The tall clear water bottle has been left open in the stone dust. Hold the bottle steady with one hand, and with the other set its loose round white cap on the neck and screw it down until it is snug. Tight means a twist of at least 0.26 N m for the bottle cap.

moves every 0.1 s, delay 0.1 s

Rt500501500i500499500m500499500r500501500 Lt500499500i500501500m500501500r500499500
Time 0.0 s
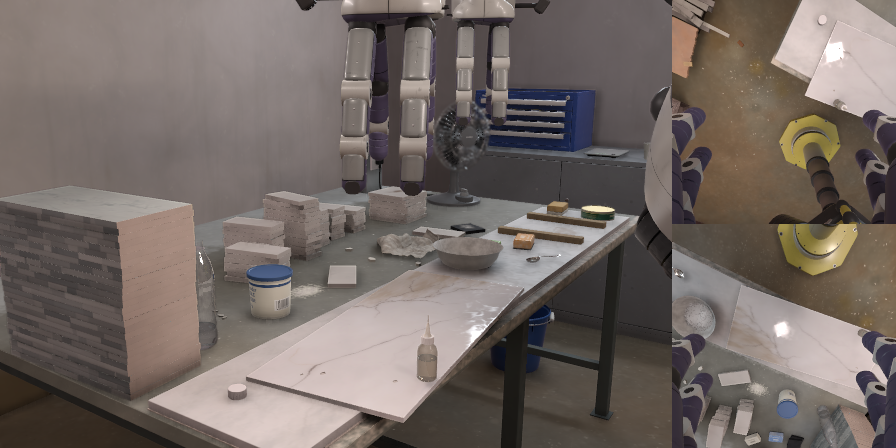C513 R566521576500600500483500401202t529383735i529616735m471616735r471384735e676459610 L515526452500600500517500599202t529617735i529383735m471383735r471617735e561473348

R497502500500499501500t500512500i500488500m500488500r500512500 L498501504500499500500t500488500i500512500m500512500r500488500
R494505499499498504500 L494501510500497500500
R487511498498497508500t500510500i500489500m500489500r500511500 L487503522500493500500t500490500i500511500m500511500r500489500
R480518498497495512500t500506499i500490499m500490499r500510499 L480505535500489500500t500494500i500511500m500511500r500489500
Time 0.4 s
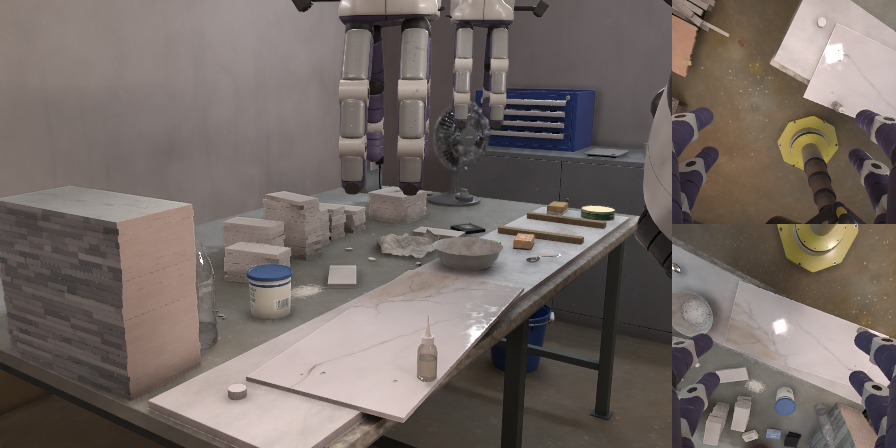C513 R564522576497600499485499401185t529395735i529605735m471605735r471395735e677460611 L514526454500600500514500599185t529605735i529395735m471395735r471605735e560472349

R473524497497494515500t500505500i500489500m500489500r500511500 L475508544500486500500t500495500i500511500m500511500r500489500e469481535
R470526497496493516500t500506500i500489500m500489500r500511500 L472508548500485500500t500494500i500511500m500511500r500489500e467483538
R470525496495493517500t500507500i500488500m500488500r500511500 L472509548501485501500t500493500i500511500m500511500r500489500e464489537
R471526496495492518500t500508500i500489500m500489500r500511500 L472507549502484501500t500492500i500511500m500511500r500489500e466489539
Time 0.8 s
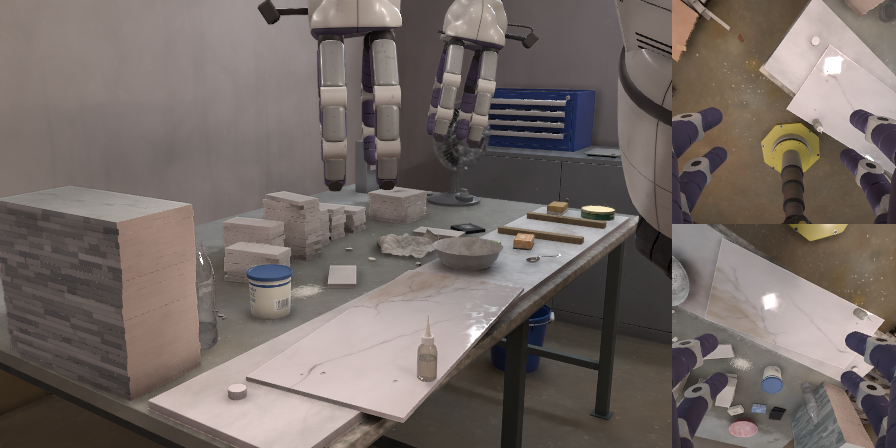C513 R553530575481598496493495400168t529401735i529594735m471594735r471406735e679464618 L505529470501600499497501600168t529599735i529406735m471406735r471594735e550463364

R470526498495492519500t500508500i500489500m500489500r500511500 L471508550502484501500t500492500i500511500m500511500r500489500e463496538
R470527496495492518500t500509500i500489500m500489500r500511500 L471508548502485501500t500492500i500511500m500511500r500489500e468495539
R470527496495493519500t500509500i500488500m500489500r500512500 L471509549502485502500t500492500i500511500m500511500r500489500e476490542
R471527497495493519500t500509500i500489500m500489500r500511500 L471507549502485502500t500491500i500511500m500511500r500489500e477493542
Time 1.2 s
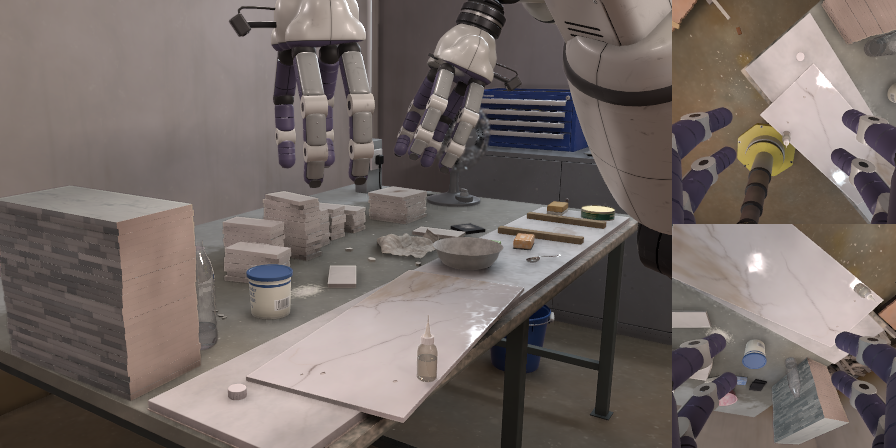C513 R538542572458590487508489401140t529413735i529579735m471579735r471421735e682472630 L492532492501600498472502596141t529588735i529421735m471421735r471579735e536458382

R471527497495493519500t500509500i500488500m500488500r500512500 L471507548502484502500t500491500i500511500m500511500r500488500e475497542
R469529497495492518500t500510500i500488500m500488500r500512500 L469508548502484501500t500490500i500512500m500512500r500488500e477498543
R469528496495492518500t500510500i500490500m500490500r500510500 L469509548502485501500t500490500i500512500m500512500r500488500e476502543
R471528496495493518500t500510500i500495500m500495500r500505500 L470508549502485502500t500490500i500512500m500512500r500488500e476505543
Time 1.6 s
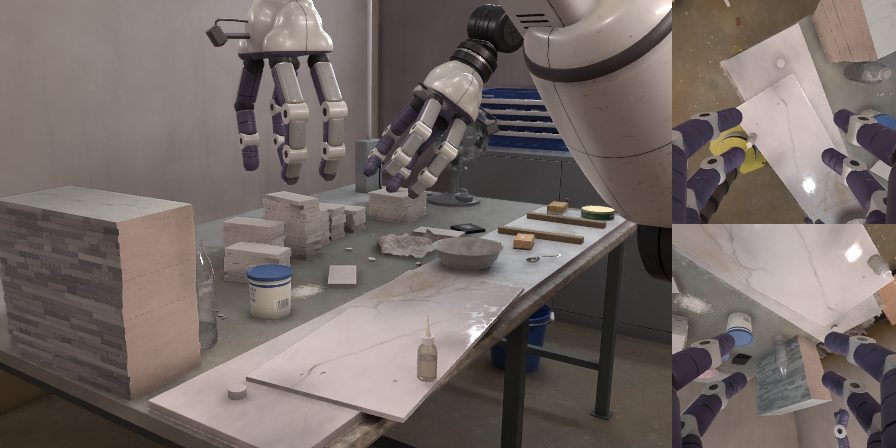C513 R526551571442578478519487403118t529423735i529566735m471566735r471434735e682484640 L481535509501600498453502588120t529578735i529432735m471432735r471567735e527454402

R470528495495493518500t500510500i500497500m500497500r500503500 L469509548502485502500t500491500i500512500m500512500r500488500e474509542
R470529495496493518500t500504500i500499500m500499500r500501500 L468510547502485502500t500489500i500512500m500512500r500488500e473515541
R470530495496493518500t500503500i500491499m500491499r500509499 L468513545502485502500t500488500i500512500m500512500r500488500e473519539
R470530493495493519500t500505500i500499500m500499500r500501500 L467515543502484502500t500488500i500511500m500511500r500489500e474522539
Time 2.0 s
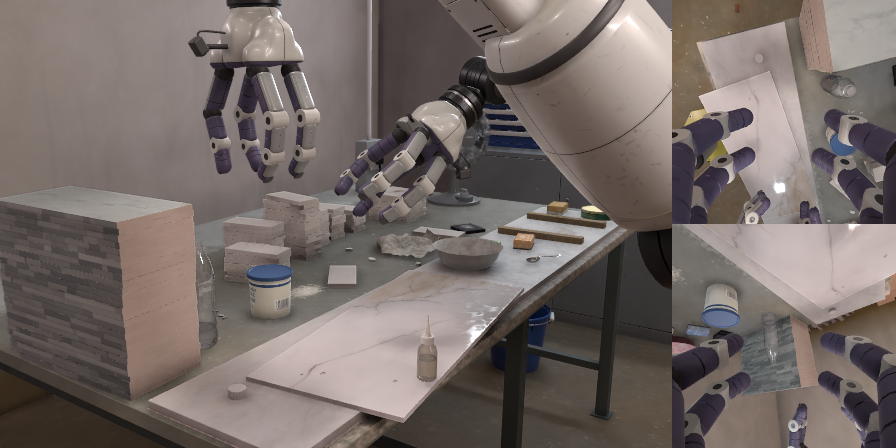C513 R512563568427560466534489407101t529435735i529561735m471561735r471439735e679501647 L467539531501600498433502574089t529563735i529449735m471449735r471551735e516457423

R469529493495493519500 L466518542502487502500t500488500i500506500m500506500r500494500e473525537
R470529491495493518500t500501500i500502500m500501500r500499500e486565508 L467522538502490501500t500487500i500504500m500504500r500496500e476525535
R473525491496494516500t500502500i500502500m500502500r500498500e486562503 L470524530502494501500t500498500e480523528
R477523492496495514500m500501500r500499500e488561500 L475523522t500496499i500509498m500509498r500491498e482524518
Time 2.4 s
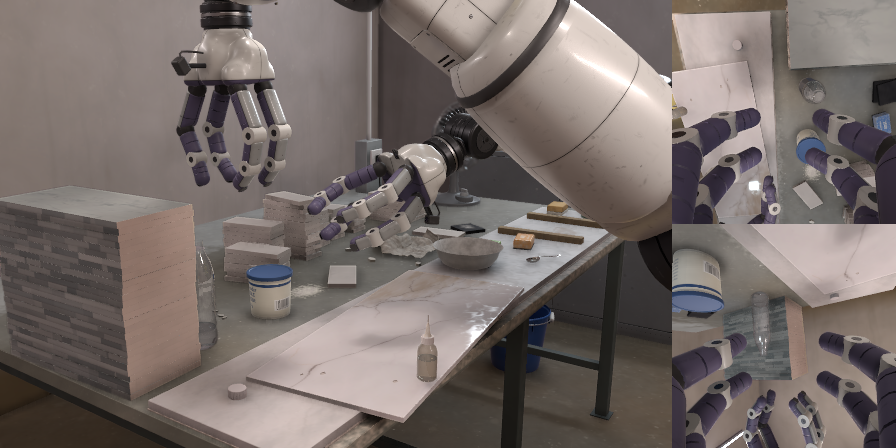C513 R499574563420540455546493412095t529438735i529559735m471559735r471441735e673524651 L454547548502600498421502561065t529547735i529457735m471457735r471543735e505467441

R480519494497496513500e491561498 L480521515t500495500i500501500m500501500r500499500e486520511
R481517493497496512500e491569494 L482521512502500502500t500490498i500509498m500509498r500491498e490515509
R482518493497497510500 L482523510t500497500i500497501m500497501r500504501e493512507
R484516492497498508500 L484523506t500499500
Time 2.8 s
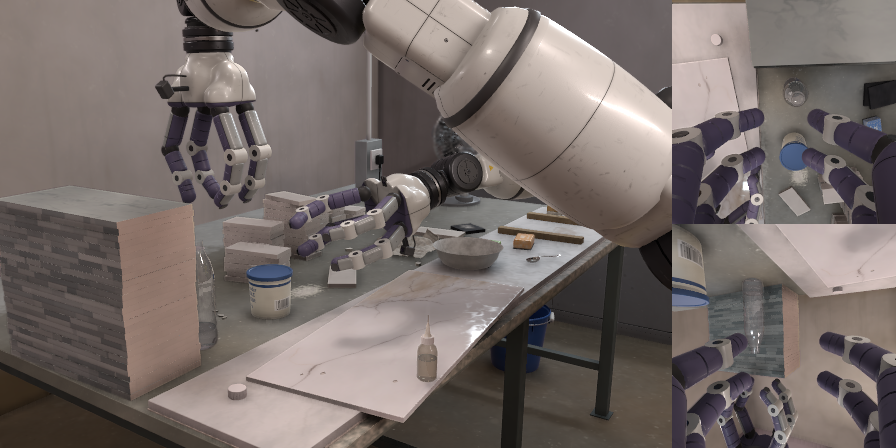C513 R491580560418525448554499416094t529440735i529559735m471559735r471441735e669551650 L446556554501600499420502560053t529541734i529463734m471463734r471537734e500475450

R489512494498500506500 L488517503
R494505497 L494508501i500497500m500497500
R498502498
hold
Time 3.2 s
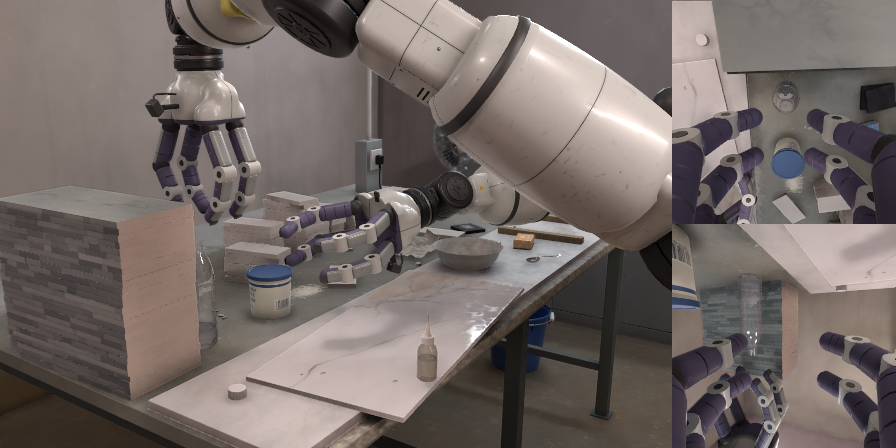C513 R487584558418519446555500416094t529440735i529559735m471559735r471441735e666570646 L442562556501600499420501560057t529542734i529459735m471459735r471542735e498479453

L500501500
hold
R500500500 L500502500t500495500i500505500m500505500r500495500
L499507500
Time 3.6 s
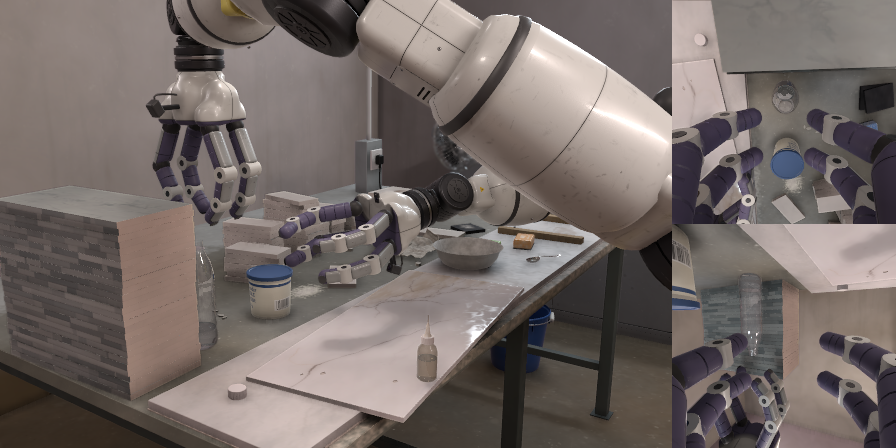C513 R487584558417519447554500416094t529440735i529559735m471559735r471441735e666570646 L442562556500600500420500560058t529542734i529458734m471458734r471542735e498478452

L499515500t500495500r500494500
L499523500t500495500i500505500m500505500r500495500
L499526500t500501500i500501500m500500501r500499500
L499524500t500496499i500506498m500506498r500493498
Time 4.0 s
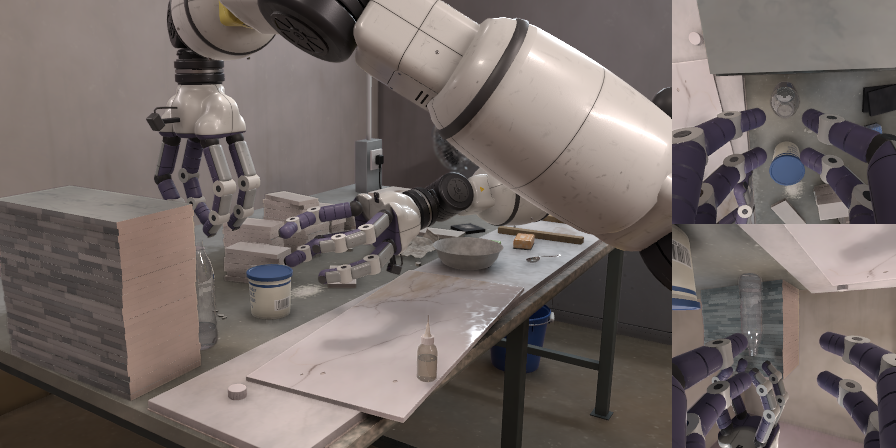C513 R487584558417519447554500416094t529440735i529559735m471559735r471441735e666569646 L441569556500600500420500560045t529535734i529464734m471464734r471535735e497480452

L500518501501500501500t500498500i500503500m500503500r500498500
L500511500t500494499i500508498m500509498r500492498
L500506500t500489497i500515496m500516496r500484496
Lt500501501i500499501m500499501r500501501
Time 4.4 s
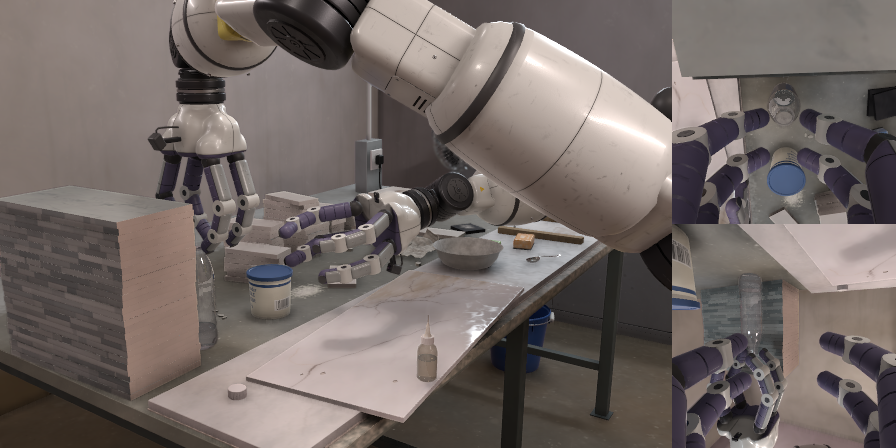C513 R487584558417519447554500416094t529440735i529559735m471559735r471441735e666569646 L441575556499600500420500560038t529532734i529468734m471468734r471531734e495482451

Lr500506502
hold
hold
Lt500489500i500511500m500511500r500488500
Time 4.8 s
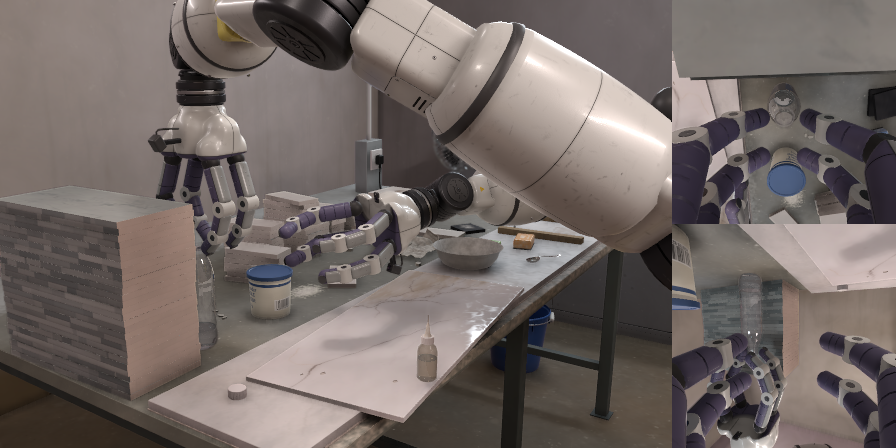C513 R487584558417519447554500416094t529440735i529559735m471559735r471441735e666570646 L441576556499600500420499560039t529533735i529468734m471468735r471532734e495482451

L501500500t500487500m500512500r500488500
Lt500487500i500512500m500513500r500488500
Lt500497499i500503499m500504499r500497499
Lt500493496i500511495m500509495r500491495
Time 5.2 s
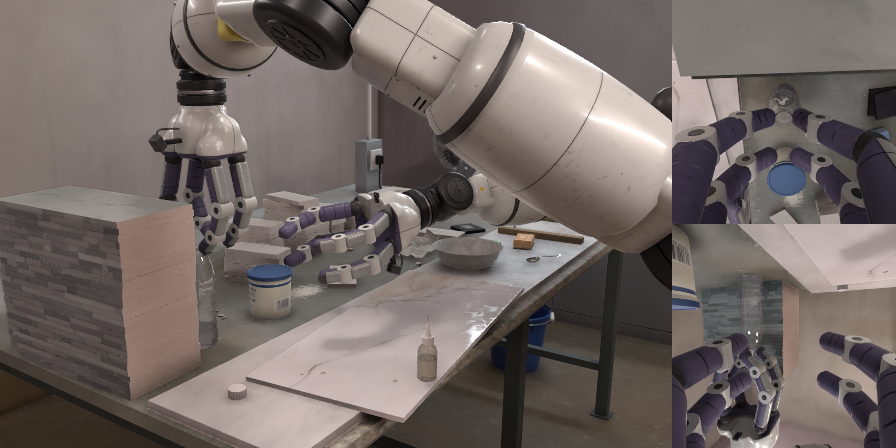C513 R487584558417519447554500416094t529440735i529559735m471559735r471441735e666570646 L441576556499600500420499560019t529522736i529477735m471480735r471520735e495482451

Lt500487494i500521491m500517492r500483492
Lt500483492i500525489m500521490r500479490
Lt500484493m500515494r500485494
Lt500482493i500525490m500513495r500486495
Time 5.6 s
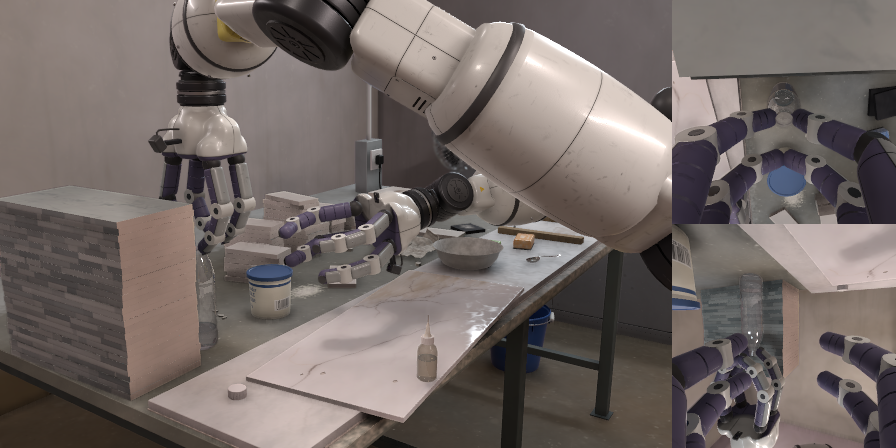C513 R487584558417519447554500416094t529440735i529559735m471559735r471441735e666569646 L441576556500600500420499560017t529521734i529479734m471490730r471510730e495482451

hold
hold
Lt500483493m500514494r500487494
hold
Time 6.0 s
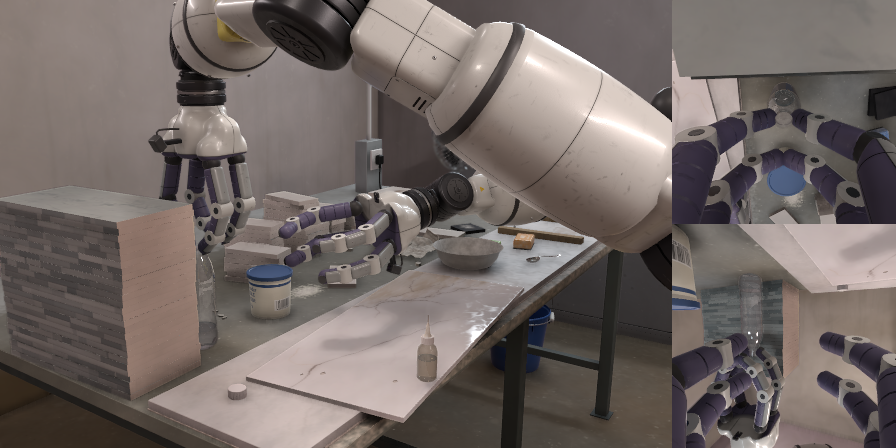C513 R487584558417519447554500416094t529440735i529559735m471559735r471441735e666569646 L441576556500600501420499560017t530520734i529478734m471489730r471510730e495482451

hold
Rt500502500i500498500m500498500r500502500 L501495500
Rt500508499i500489499m500489499r500511499 L504490499e500498498
Rt500503500i500496500m500496500r500504500 L510482499e503494496
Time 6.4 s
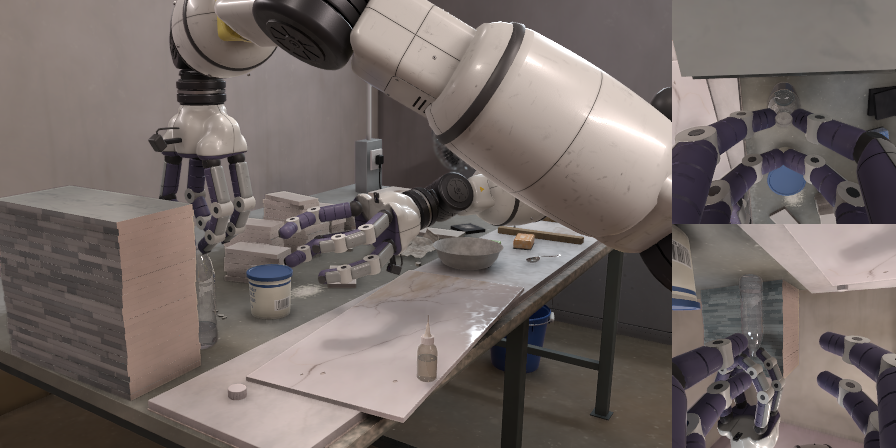C513 R487584558417519447554500416092t529441735i529559735m471559735r471441735e666569646 L442575556500600501420499560017t530520734i529478734m471490730r471510730e495482451

Rt500510498i500486498m500486498r500514498 L517478499e506490494
R499501499t500499500i500503500m500503500r500497500 L528478499e507487492
R497501498 L536483499
R492503494i500507501m500507501r500493501 L541490499499500499500
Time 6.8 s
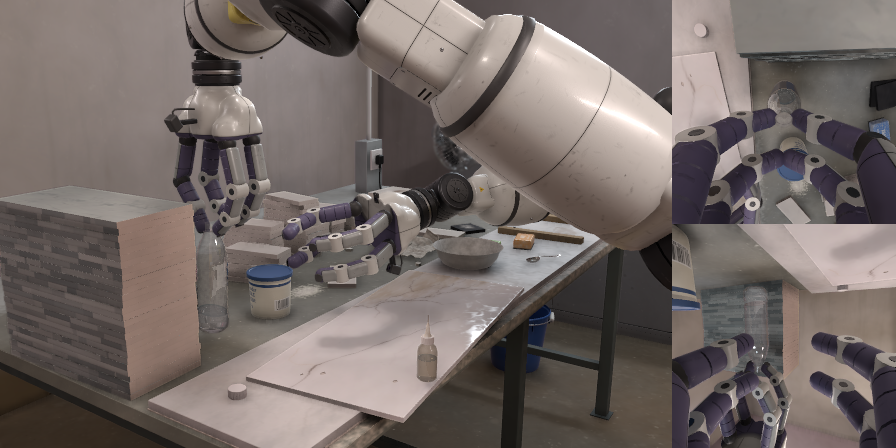C513 R486585558418519447554500416077t529448734i529550734m471550734r471450734e666570646 L450567555499600501420499560017t530520734i529478734m471490730r471510730e497478447

R487505492 L542495499
R481507488 L541499499
R479507486500500500500 L538499498
R481508487 L530498499
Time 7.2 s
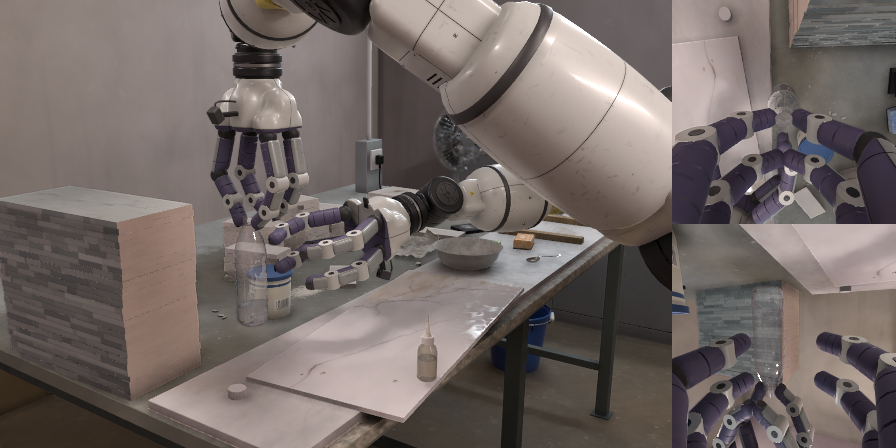C513 R481587554418519446555500417085t529445734i529555734m471555734r471445734e661573641 L467565555498600500420498560017t530520734i529478734m471490730r471510730e501473442

R483507490 L524499499e501499496
R489504494 L516499500
R493503496500501500500 L510500499
L505500500
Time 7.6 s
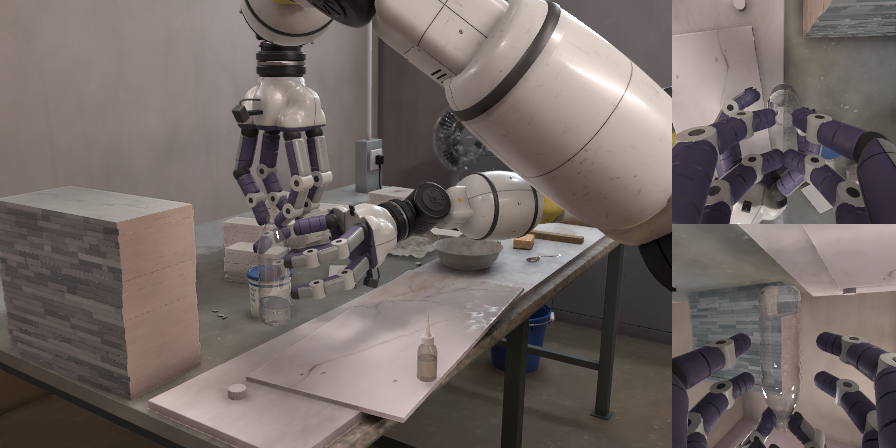C513 R475589550418519446555500417085t529445734i529555734m471555734r471445734e655577634 L475564554499600500420499560017t530520734i529478734m471490730r471510730e502471440

hold
hold
hold
hold
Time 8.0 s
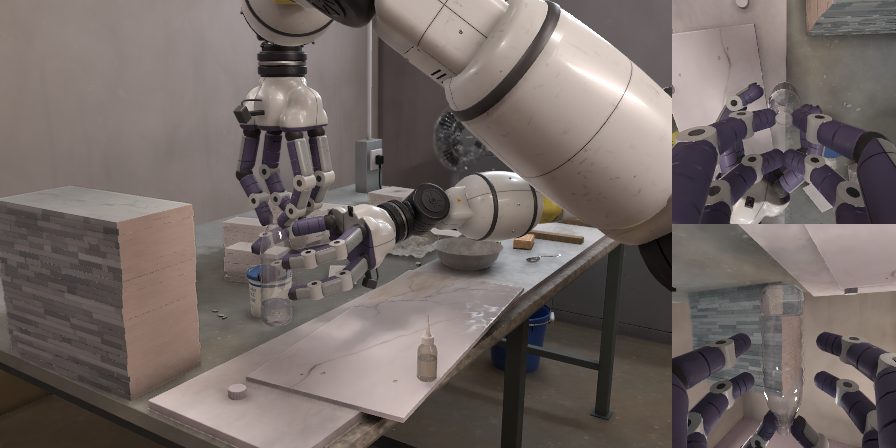C513 R474589550418519446555500416085t529445734i529555734m471555734r471445734e655577633 L477564554500600500420500560017t530520734i529478734m471490730r471510730e502471440

Rt500511500i500488500m500488500r500512500
hold
Rt500512500i500488500m500488500r500512500
Rt500511500i500488500m500488500r500512500
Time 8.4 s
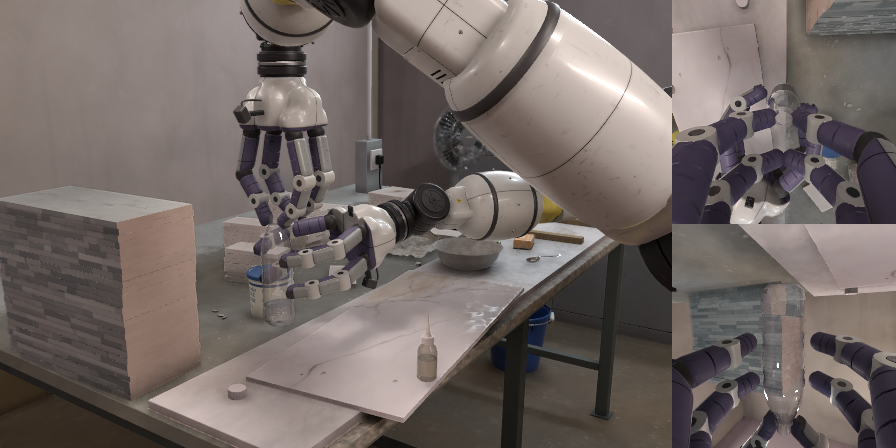C513 R474589550418519446555500416069t529453734i529548734m471548735r471452735e655576633 L477565554500600500420500560017t530520734i529478734m471490730r471510730e502471440

Rt500511500i500488500m500488500r500512500
Rt500511500i500488500m500488500r500512500
Rt500501500i500496499m500496499r500504499
Rt500507497i500487495m500486495r500514495
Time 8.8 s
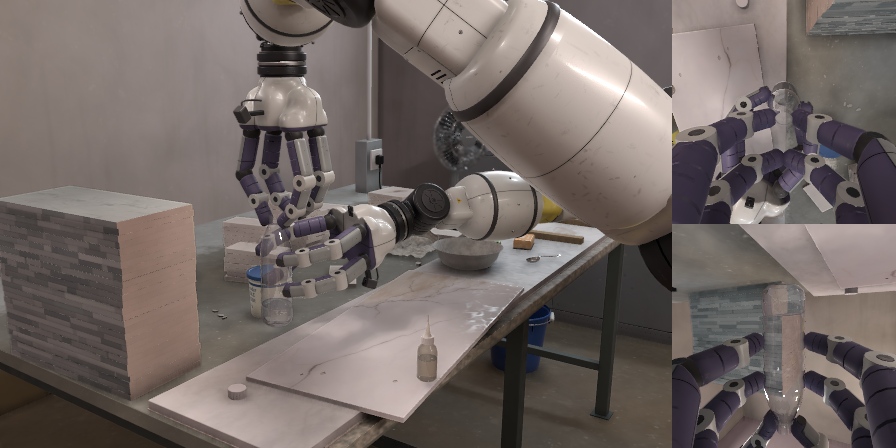C513 R474589550418519446555500416050t529463735i529538735m471538736r471462735e655576633 L477565554500600500420500560017t530520734i529478734m471490730r471510730e502471440

Rt500514494i500477491m500476491r500523491
Rt500517494i500475491m500474491r500526491
Ri500476492m500475492
hold
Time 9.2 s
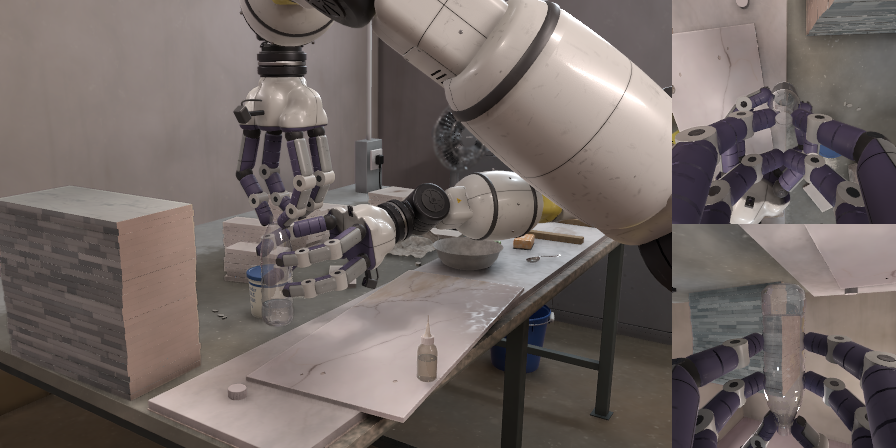C513 R474589550418519446555500416048t530464734i529537734m471537734r471463734e655576633 L477565554500600500420500560017t530520734i529478734m471490730r471510730e502471440

hold
hold
hold
hold
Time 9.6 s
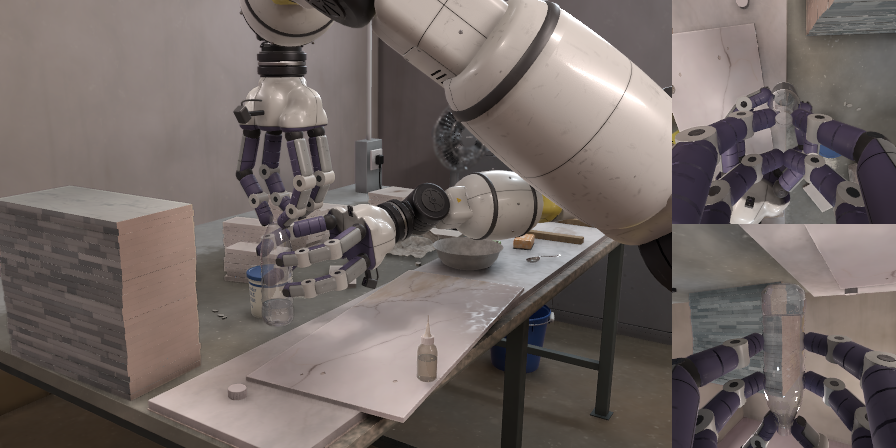C513 R474589550418519446555500416048t530464734i529537734m471537734r471463734e655576633 L477565554500600500420500560017t530520734i529478734m471490730r471510730e502471440

Lt500492497i500513495m500507497r500493497
Lt500499500i500501500m500501500r500499500
Lt500502500i500498500m500498500r500502500
R500500500 Lt500504500i500496500m500496500r500504500
Lt500511500i500489500m500487501r500514501
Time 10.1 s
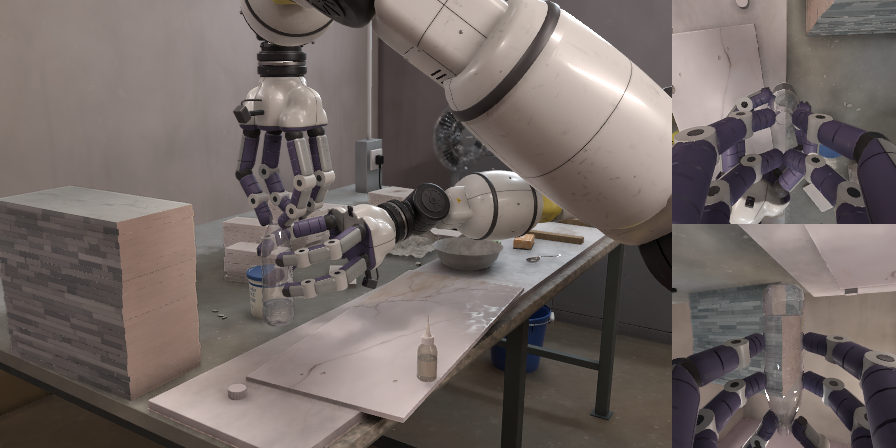C513 R474589550418519446555500416045t530465733i529535734m471536734r471464734e655576633 L477564554500600500420500560020t530522734i529477734m471488731r471512731e502471440

Lt500519500i500480500m500476503r500525503
Lt500515500i500485500m500477503r500524503
Lm500483502r500517502
Lm500492501r500508501
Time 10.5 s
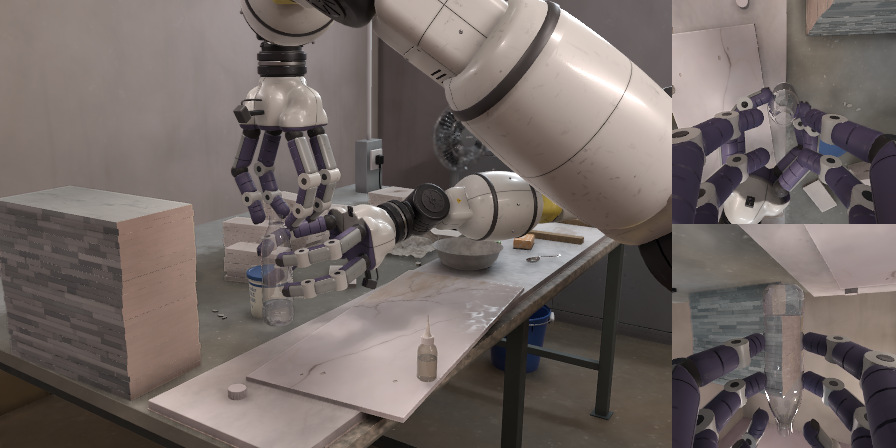C513 R474589550418519446555500416045t530465733i529535734m471536734r471464734e655576633 L477564554500600500420500560055t530540734i529460734m471465734r471535733e502471440

hold
L500497500
L500491500m500499500
L501483496500499500500
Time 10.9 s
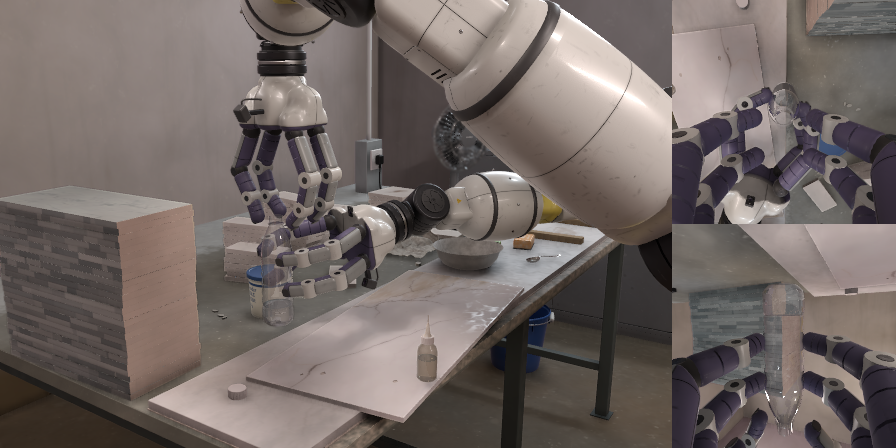C513 R474589550418519446555500416045t530465733i529535734m471536734r471464734e655576633 L477564554500600500420500560056t530541734i529459734m471460734r471540734e502471440

L501475489500497500500
L501477478500492500500
L500488468500483500500
L498500461499474500500e504500465
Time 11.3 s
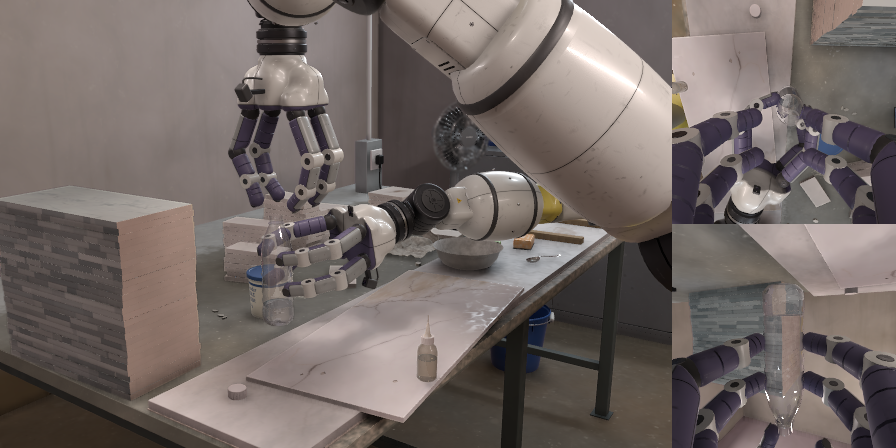C513 R474589550418519446555500416045t530465733i529535734m471536734r471464734e655577633 L477556550500600500417500556056t530541734i529459734m471460734r471540734e505468435

L495504459499468500500
L493507459499465499500
L491511458499463499500
L487516459499464499500
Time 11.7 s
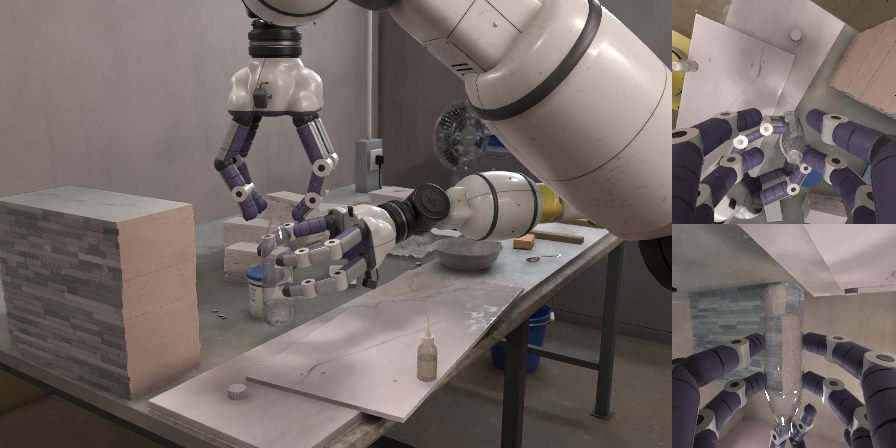C513 R474589550418519446555500416045t530465733i529535734m471536734r471464734e655576633 L475557532500600501400500510056t530541734i529459734m471460734r471540734e507468420

L483520460499464500500e504507471
L480524463499464500500e502508475
L478527466499464500500e502506481
L477530468499464500500e502504485
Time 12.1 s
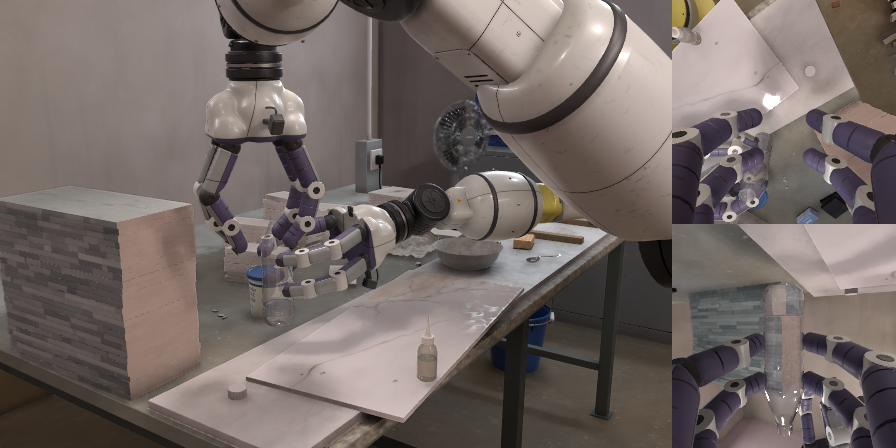C513 R474589550418519446555500416045t530465733i529535734m471536734r471464734e655576633 L468566516500600501409500458056t530541734i529459734m471460734r471540734e509471406

L477532469499464500500e502504488
L478534471499465501500e502503490
R500500500 L481536472498464501500e503502492
L485537474499464501500e503500494
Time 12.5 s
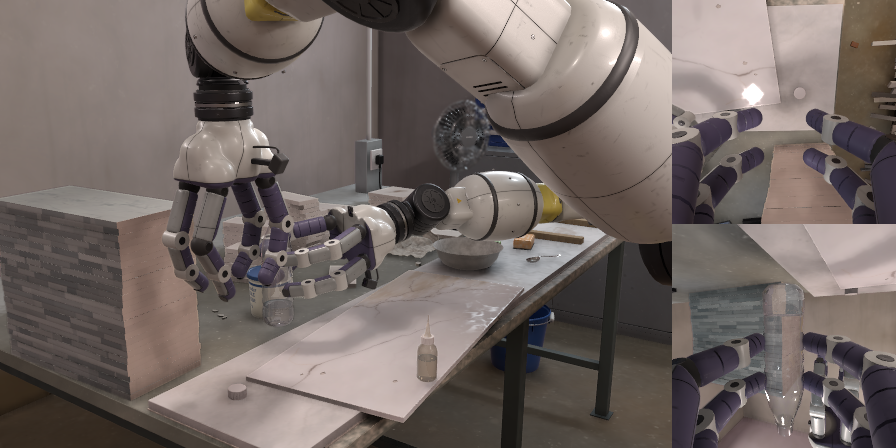C513 R474589550418519446555500416045t530465733i529535734m471536734r471464734e655576633 L458580503501600500443501418056t530541734i529459734m471460734r471540734e509473400

L488538476499465501500e503498496
L492535480499466501500
L495530483499467501500
L498522488500471501500
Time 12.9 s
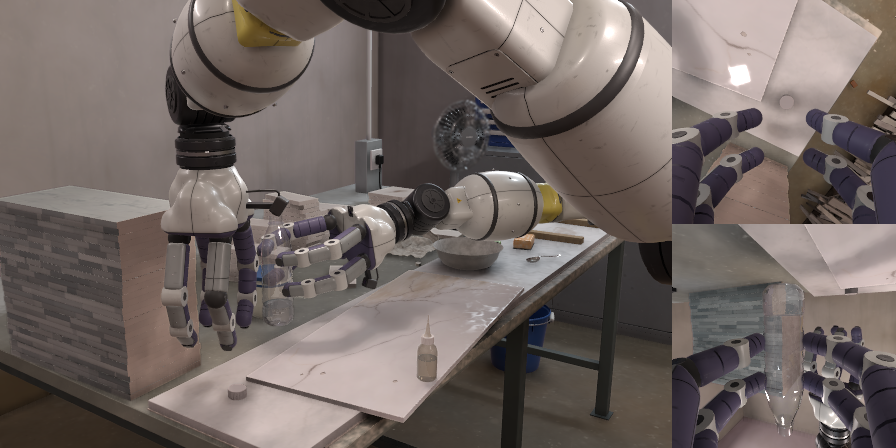C513 R474589550418519446555500416045t530465733i529535734m471536734r471464734e655576633 L454595494501600500492500400056t530541734i529459734m471460734r471540734e510473398

L500514492500480501500
L500507496500489501500
L500502499
hold
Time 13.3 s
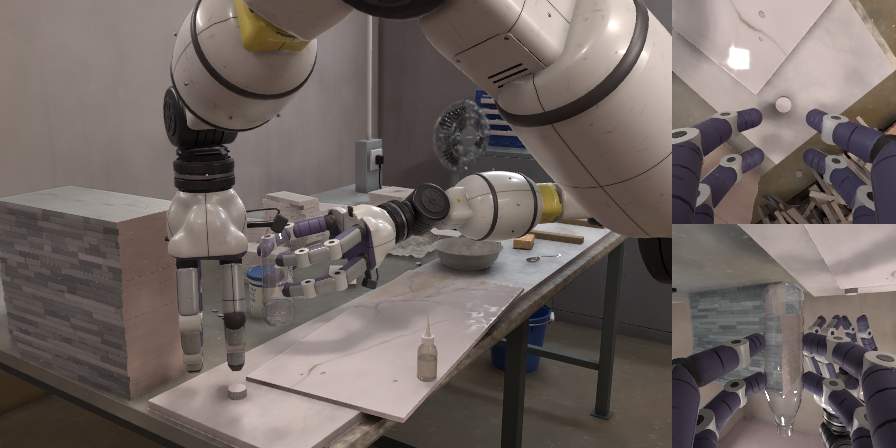C513 R474589550418519446555500416045t530465733i529535734m471536734r471464734e655577633 L453601491500600500518500402056t530541734i529459734m471460734r471540734e512471399

hold
L500500500
L500503500t500495500i500504500m500504500r500496500
L500507500
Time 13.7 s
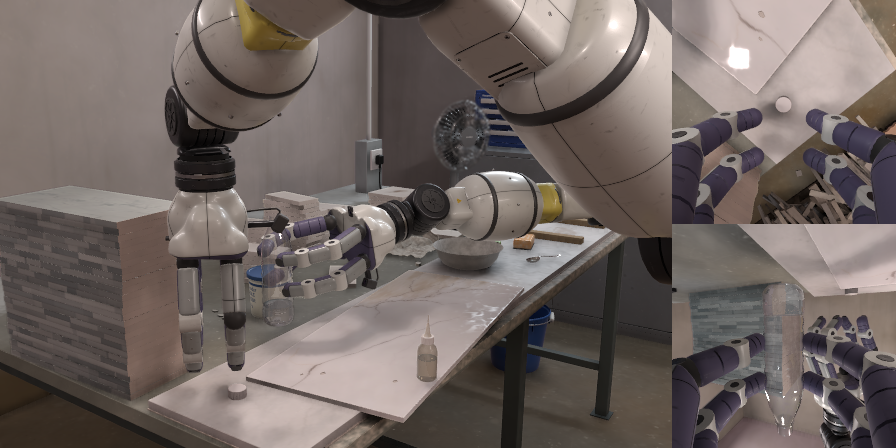C513 R474589550418519446555500416045t530465733i529535734m471536734r471464734e655576633 L453601491500600500517500401056t530541734i529459734m471460734r471540734e512470399

L500513500t500495500i500504500m500504500
L501521501t500496500i500504500m500504500r500496500
L501525501i500504500m500504500r500496500
L501524500500499501500t500501500i500499500m500499500r500501500e493508503
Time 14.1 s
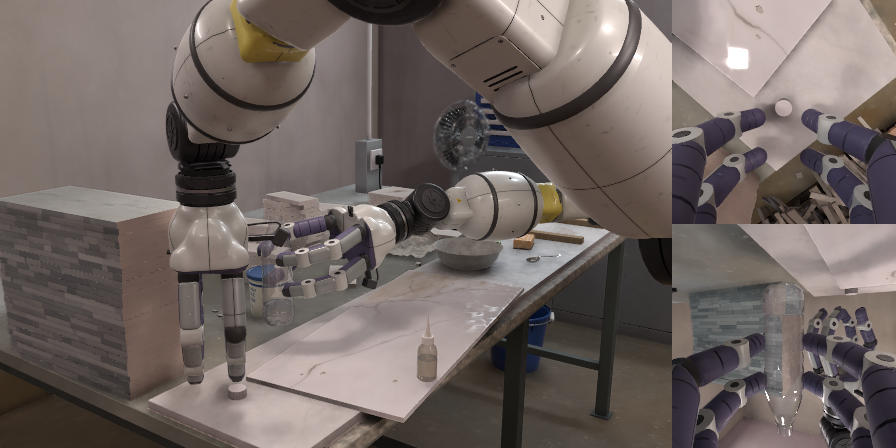C513 R474589550418519446555500416045t530465733i529535734m471536734r471464734e655576633 L454607491500600500517500401045t530534734i529464734m471465734r471535734e510472401

L500519500t500497499i500504499m500504499r500497499
L500514500t500499500i500502500m500501500r500499500
L499510501t500497499i500504499m500504499r500496499
L500507500t500495499i500507499m500507499r500493499
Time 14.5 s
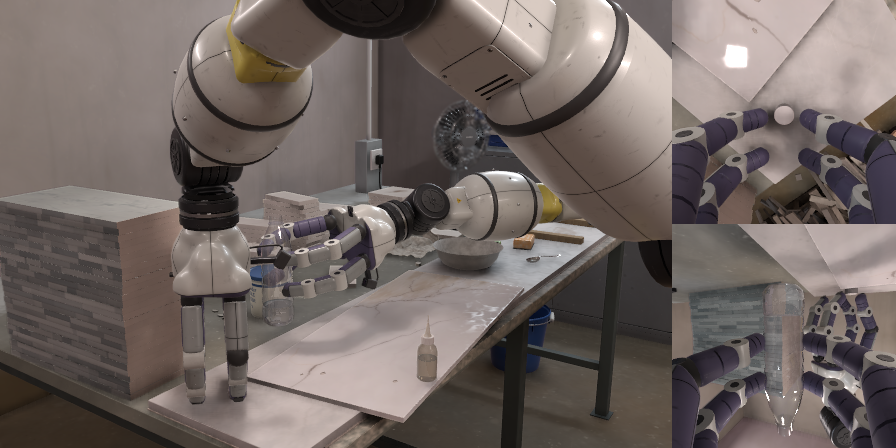C513 R474589550418519446555500416045t530465733i529535734m471536734r471464734e655576633 L454615491499600500518500402040t530532734i529467734m471467734r471533734e508474402

L500504500t500492498i500511497m500511497r500489497
hold
L500500500t500505502i500495502m500494502r500505502
Lt500508502i500491503m500491503r500509503
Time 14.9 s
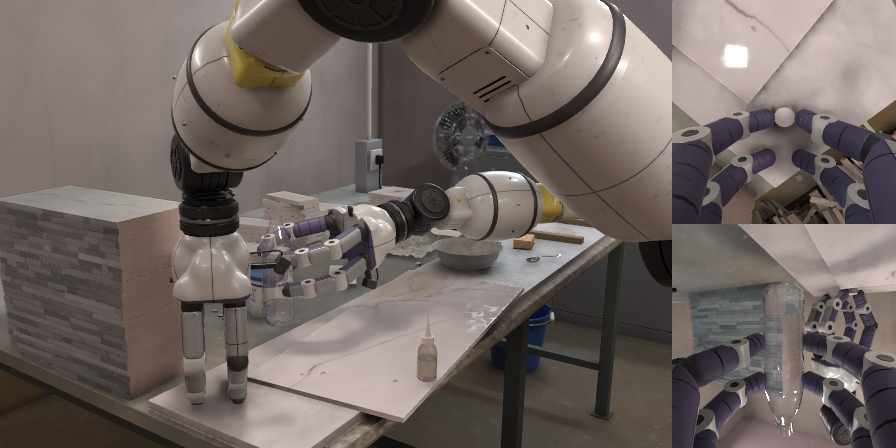C513 R474589550418519446555500416045t530465733i529535734m471536734r471464734e655576633 L454616491499600500518500402024t530526732i529476732m471477731r471523731e507475403

Lt500508502i500491503
L501501500t500502501i500496501
Li500499500
L500500500t500499500
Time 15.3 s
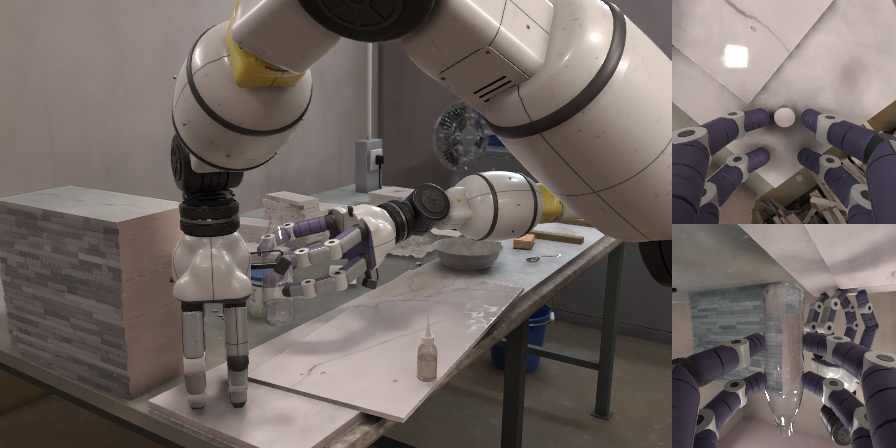C513 R474589550418519446555500416045t530465733i529535734m471536734r471464734e655577633 L454616491499600500518500402041t530534735i529468734m471468734r471532734e507475403

L500500500
hold
hold
hold
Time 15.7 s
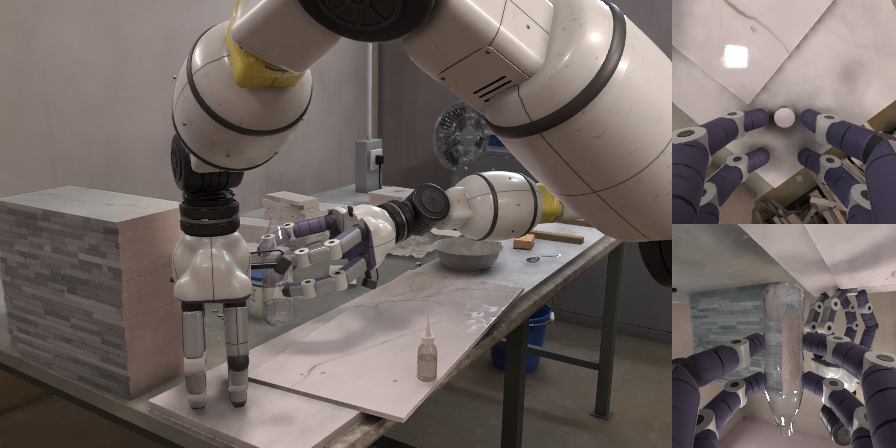C513 R474589550418519446555500416045t530465733i529535734m471536734r471464734e655577633 L454616491499600500518500402040t530533735i529467734m471468734r471532734e507475403

hold
L501500500t500498500i500501500m500501500r500499500
L501501500t500488500i500512500m500511500r500489500
Lt500488500
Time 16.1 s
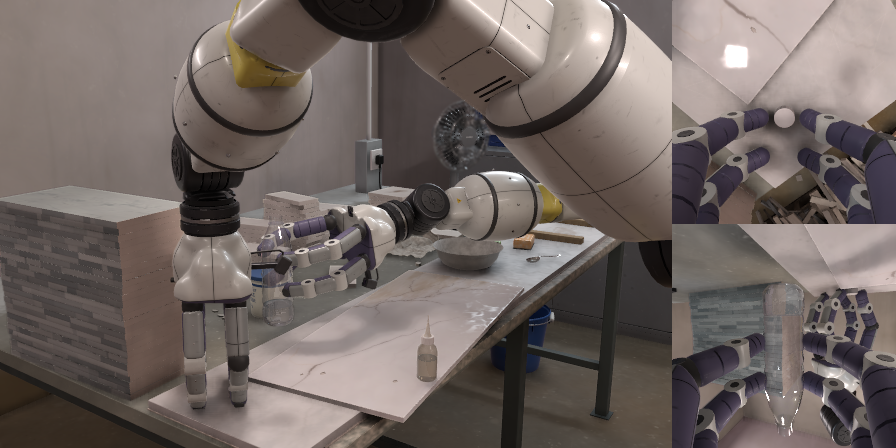C513 R474589550418519446555500416045t530465733i529535734m471536734r471464734e655576633 L454616491499600500518500402040t530532735i529467734m471468734r471532734e507475403

L500502500t500494500i500511500m500511500r500490500
Li500500499m500505500
Lt500496498i500504498m500502499r500498499
L500502499t500492497i500508497m500505498r500495498
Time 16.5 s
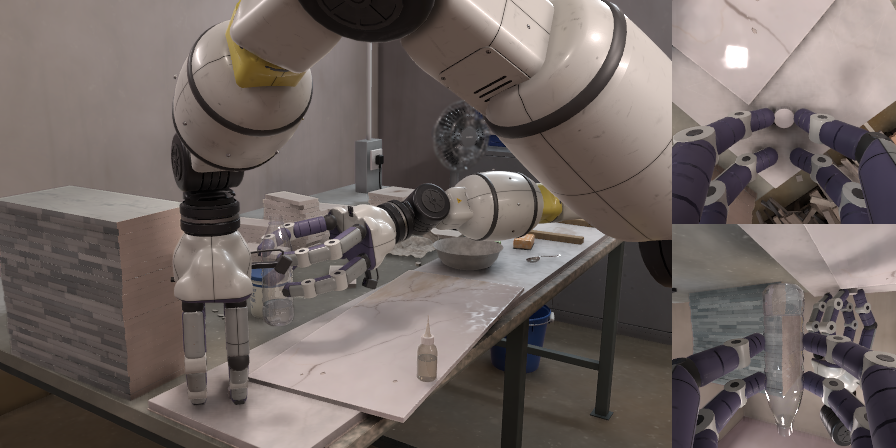C513 R474589550418519446555500416045t530465733i529535734m471536734r471464734e655576633 L454616491500600500518500402024t530524735i529475735m471480734r471521734e507475403

Lt500489497i500514496m500509496r500491496
Lt500490497
Li500514496
hold
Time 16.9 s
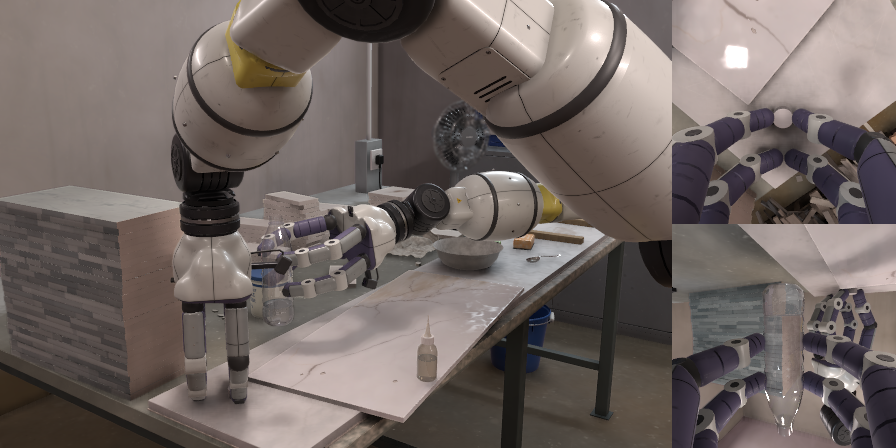C513 R474589550418519446555500416045t530465733i529535734m471536734r471464734e655577633 L454616491500600500518500402022t530522735i529474735m471488731r471513731e507475403

L500500500
L500495501
L501486503
L502471508
